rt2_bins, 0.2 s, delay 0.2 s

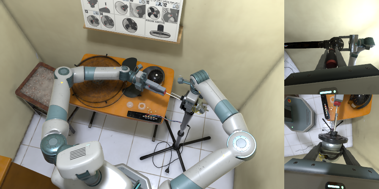R 640 -181 984, 0 -2 -100, 100 -2 0, 81. L 640 -6 954, 1 -100 3, 12 3 99, 30. Base. Camera 37 -262 2259, 36 24 -90, 50 -87 -3

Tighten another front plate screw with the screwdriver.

0 128 128 128 128 128 128 113 128 128 128 129 129 128 215 128 128 128
